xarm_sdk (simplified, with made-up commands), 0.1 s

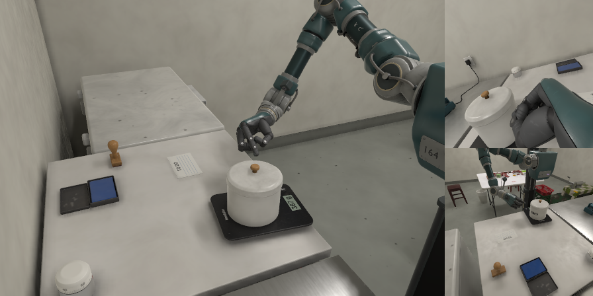R 347 -313 117, 22 86 -46, 97 -15 20, 0, tips 26 47 85, 17 50 125, 6 43 79, -10 40 72, -24 38 67. Camera 722 382 581, -32 -80 -50, -93 37 0
arm.set_servo_cartesian([346.9, -313.3, 117.1, 156.8, -60.0, 101.7])
arm.set_gripper_position(0)
arm.move_thumb(26.3, 46.5, 85.0)
arm.move_index(16.8, 50.5, 125.3)
arm.move_middle(6.1, 43.4, 79.1)
arm.move_ring(-9.9, 40.2, 72.1)
arm.move_little(-23.8, 38.0, 66.6)

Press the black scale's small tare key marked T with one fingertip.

arm.set_servo_cartesian([346.5, -313.2, 116.8, 157.0, -59.8, 101.5])
arm.set_gripper_position(4)
arm.move_thumb(21.9, 44.6, 81.8)
arm.move_index(16.9, 48.1, 125.2)
arm.move_middle(6.1, 43.8, 74.6)
arm.move_ring(-9.9, 39.8, 66.9)
arm.move_little(-22.2, 38.7, 60.6)
